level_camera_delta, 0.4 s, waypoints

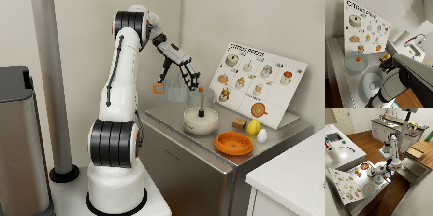R 81 559 1401, 0 100 0, 95 0 -30, 136, tips 21 -13 176, 30 146 178, 6 142 178, -17 138 172, -38 133 152. Base. Camera 706, 1 44 90, 100 -2 0

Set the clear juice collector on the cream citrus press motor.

R558406417499500500485t500521505i500491503m500491500r500500500l499505498 B500500500
